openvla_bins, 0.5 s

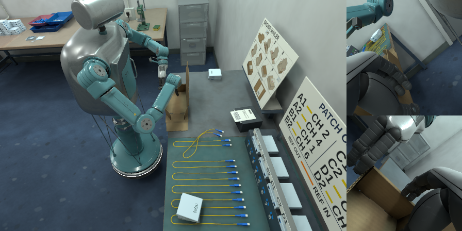R 31 -176 1187, 19 49 85, 7 -87 49, 78, tips 15 -1 124, 21 91 126, 4 93 127. L -71 -200 1237, 8 77 63, -2 -63 78, 26, tips 15 -26 124, 21 -67 125, 4 -68 125. Base. Camera 1621, -7 -68 -73

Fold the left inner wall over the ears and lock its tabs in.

127 120 122 128 128 128 199 128 128 128 128 132 127 128 131 127 128 128 128 128 128 128 68 128 128 128 128 128 128 128 128 128 128 128 128
